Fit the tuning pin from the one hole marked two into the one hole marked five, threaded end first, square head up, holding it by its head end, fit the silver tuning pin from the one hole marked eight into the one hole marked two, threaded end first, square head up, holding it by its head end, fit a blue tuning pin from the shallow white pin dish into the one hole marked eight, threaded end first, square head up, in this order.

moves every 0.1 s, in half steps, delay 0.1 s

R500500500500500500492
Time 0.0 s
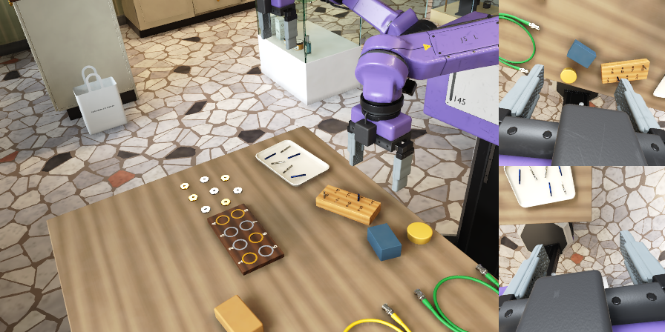C536 R506618550500600500442500582094e552603608 L544638427500600500442500582094e628582436

R510514477498494501500
R526536442495484503491
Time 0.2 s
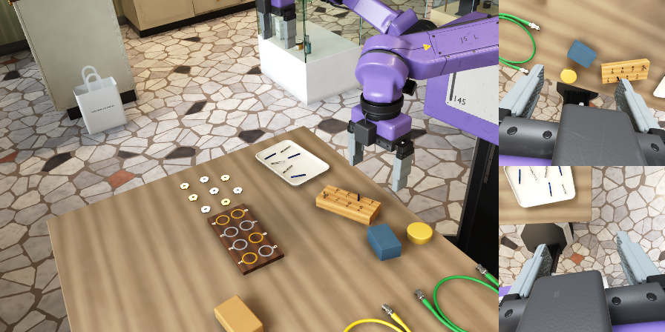C536 R506618550500600500442500582086e552603608 L544638427500600500442500582094e628582436

R543558408493474504500
R551572389491468505492
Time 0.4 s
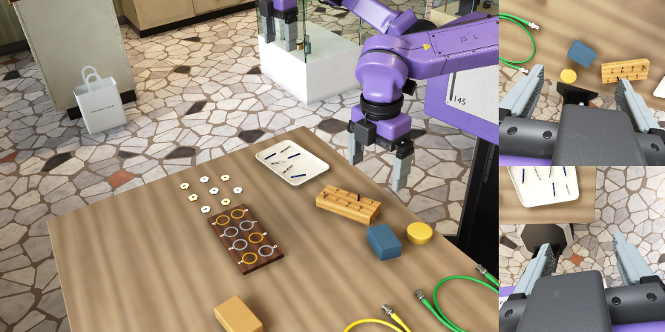C536 R507621546499600499439500579077e551604608 L544638428500600500442500582094e628582436

R555578380489464505500
R558580376489464505492
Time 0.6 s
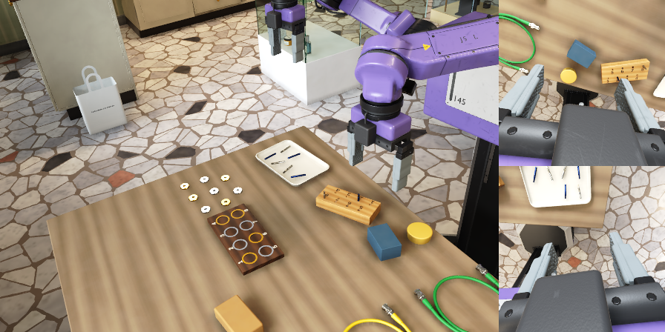C536 R511626538498600497433501574069e548606606 L544638427500600500442500582094e628582436

R559580375488462506500
R559580375488464504492
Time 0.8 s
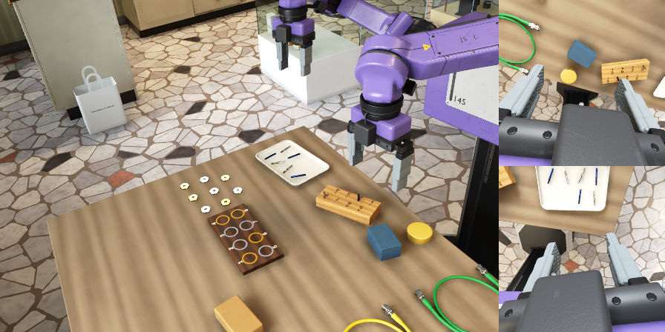C536 R515632528497600495426501567061e546608604 L544638427500600500442500582094e628582436

R559580375487462505500
R559580373488464504491
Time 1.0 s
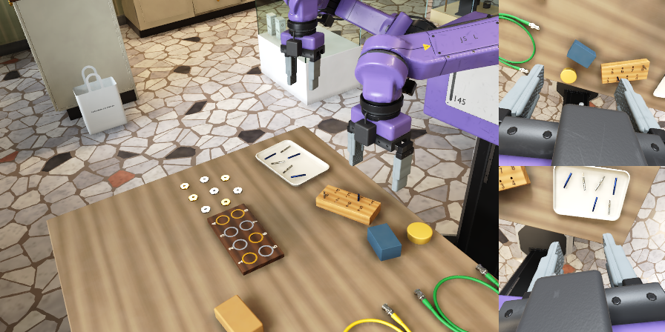C536 R519638519496600492420501560053e543609601 L544638427500600500442500582094e628582436

R559580375487462505500
R559580378488464504500
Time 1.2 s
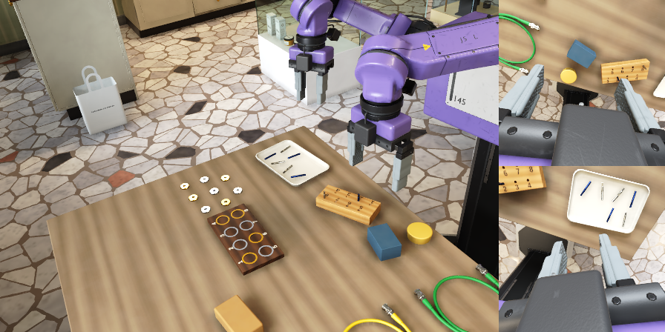C536 R523644510496599489415502552044e541609597 L544638427500600500442500582094e628582436

R559580378487464505492e453542421
R559580378487464505500e444576409
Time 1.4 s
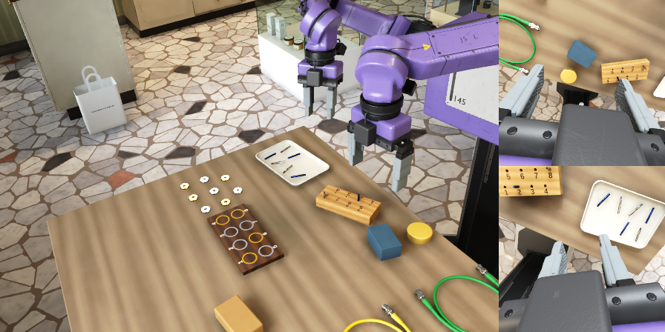C536 R527650501496599486410502544036e538609592 L544638427500600500442500582094e628582436

R559580378487464505492e444598400
R556582377487464505500e455594395
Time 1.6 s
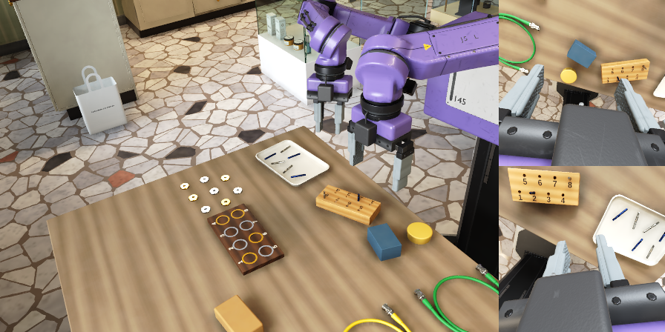C536 R532656492496599484407502535028e534612586 L544638427500600500442500582094e628582436

R558582376487462505492e468584393
R559586375488462506500
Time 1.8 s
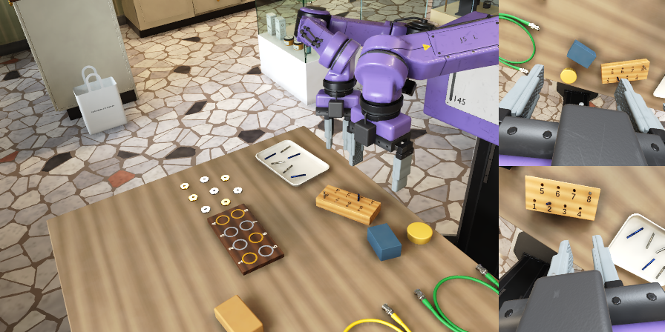C536 R535662483496598480404501527020e530619578 L544638427500600500442500582094e628582436

R553584389489466505500
R540580416491476505500e493552434
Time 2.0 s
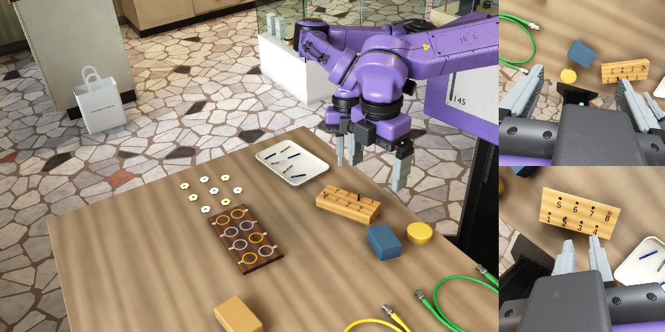C536 R540668474497597478401501517020e528625570 L544638427500600500442500582094e628582436

R524566450495486503500e497546459
R511548474e498540479
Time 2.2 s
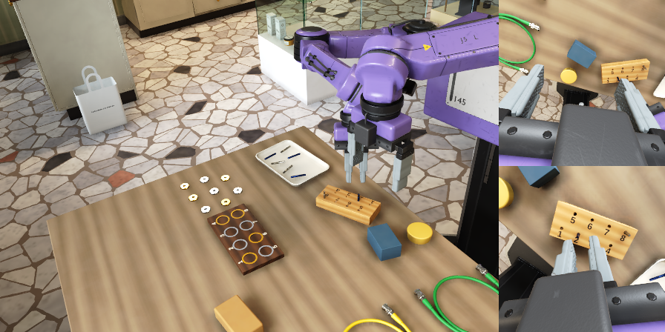C536 R543674467497597476401500511020e528628564 L544638427500600500442500582094e628582436

R504528491498496501497e500524491
R503514496
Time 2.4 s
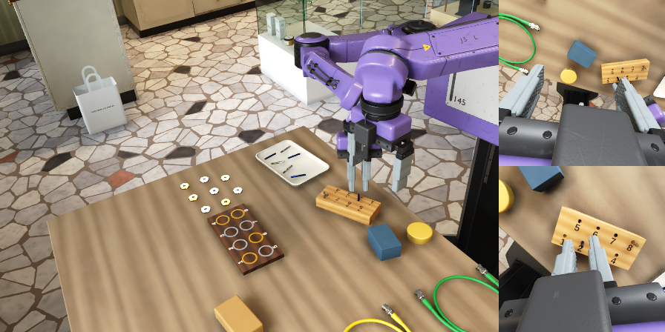C536 R544678466497597475400500509019e528632561 L544638427500600500442500582094e628582436

hold
hold
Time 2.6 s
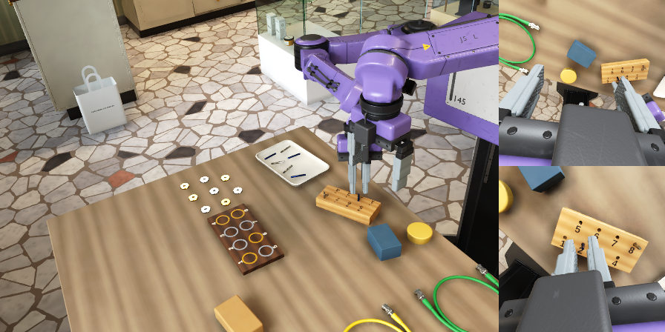C536 R544679465498597475400500508017e528633561 L544638427500600500442500582094e628582436

hold
hold
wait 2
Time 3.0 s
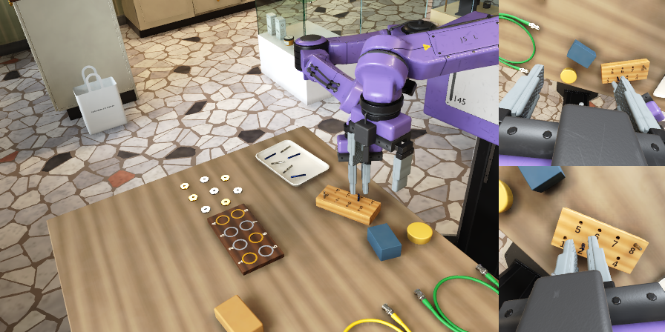C536 R544679465497597474400500508017e528633561 L544638427500600500442500582094e628582436

R500510500
R500520500e500520500 Le501500502
R500530500e501528497
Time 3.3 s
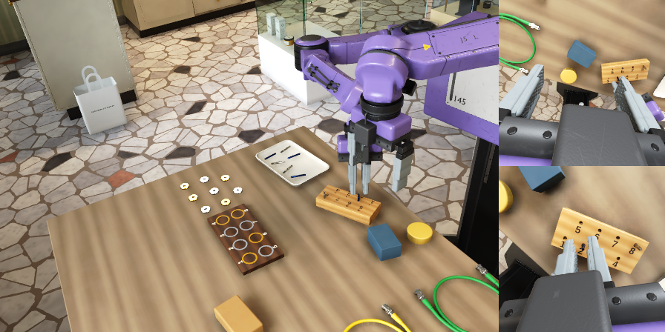C536 R544679465497597474400500508017e527633561 L544638427500600500442500582094e628582436

R502532499e501532497
R502526499
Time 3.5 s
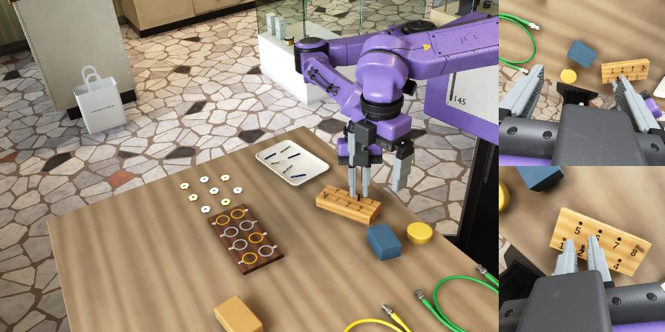C536 R544682465498597475400500508017e528635561 L544638427500600500442500582094e628582436

R502518499
hold
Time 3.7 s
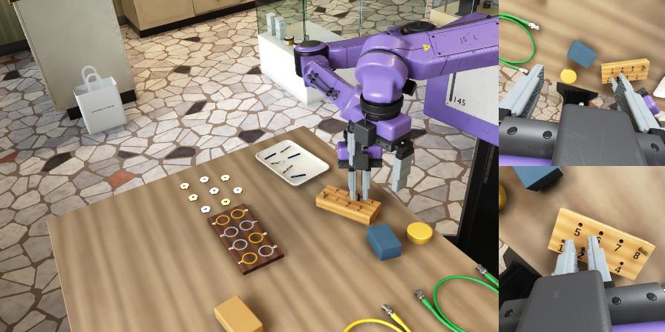C536 R544684465498597475400500508017e528637561 L544638427500600500442500582094e628583437

R500506500
hold
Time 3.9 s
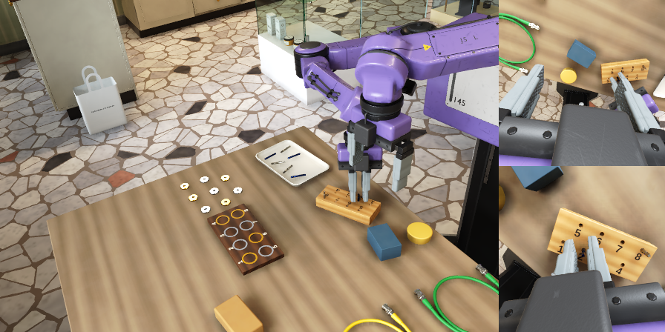C536 R544685465498597475400500508017e528638561 L544638427500600500442500582094e628583437

R500502500500500500483
hold
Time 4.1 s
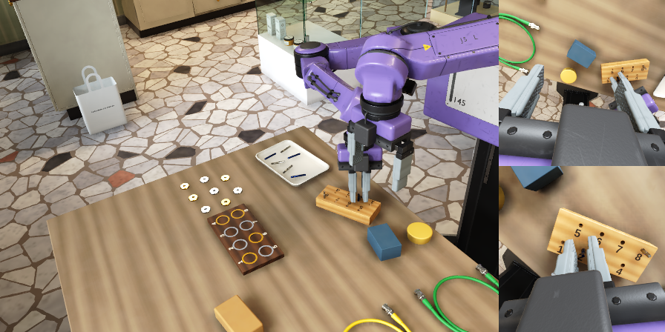C536 R544685465497597474400500508017e528638561 L544638427500600500442500582094e628583437

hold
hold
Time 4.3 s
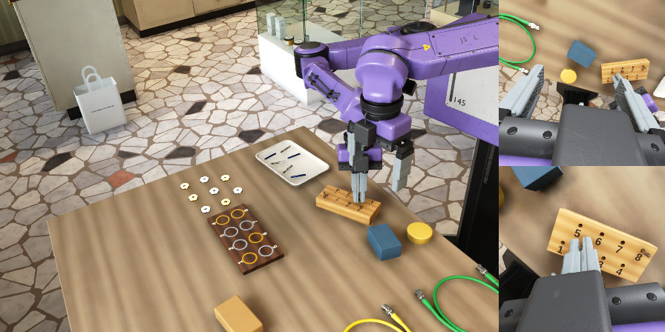C536 R544685465497597474400500508004e528638561 L544638427500600500442500582094e628583437

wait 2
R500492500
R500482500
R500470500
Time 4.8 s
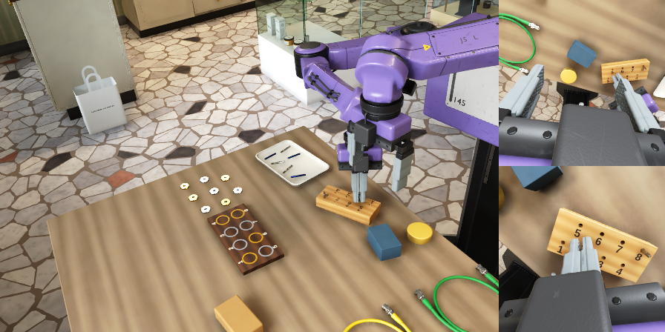C536 R544685465498597475400500508004e528638561 L544638427500600500442500582094e628583437

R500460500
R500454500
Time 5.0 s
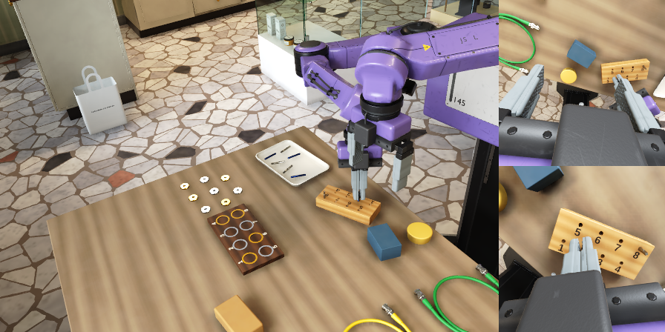C536 R544682465497597474400500508004e528637561 L544638427500600500442500582094e628583437

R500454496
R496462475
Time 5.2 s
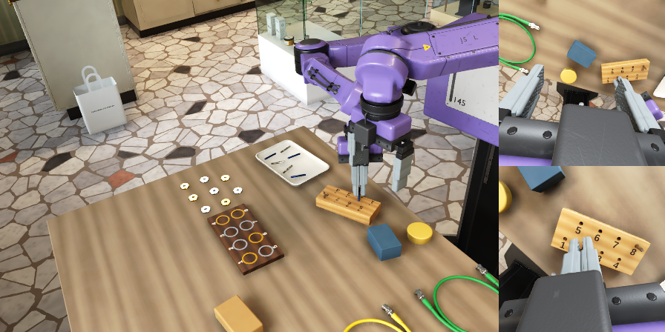C536 R544679465497597474400500508005e528636561 L544638427500600500442500582094e628583437

R493476452
R492492446
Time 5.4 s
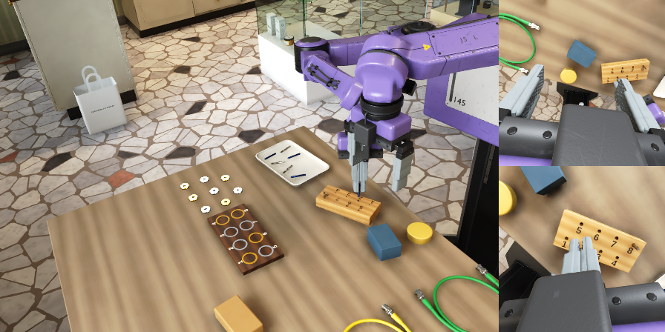C536 R544676464498597475400500508004e528634560 L544638428500600500442500582094e628583437

R494506454
R497514472
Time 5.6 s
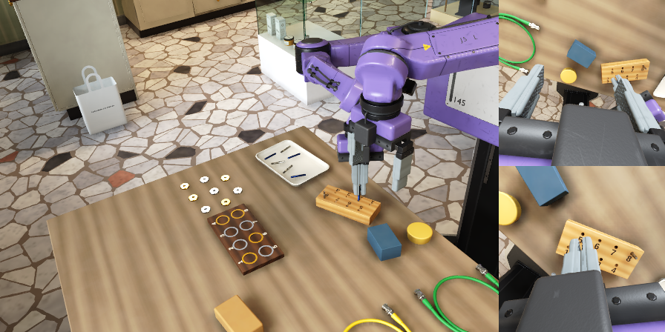C536 R543675459498597475400500508004e528633556 L544638427500600500442500582094e628583437

R500514487
R500510496
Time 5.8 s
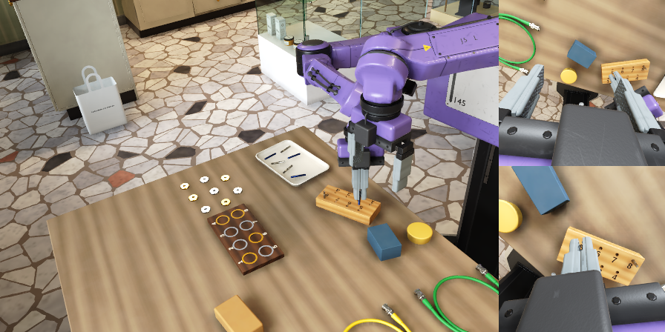C536 R543676457498597475400500508004e528634553 L544638427500600500442500582094e628583437

hold
hold
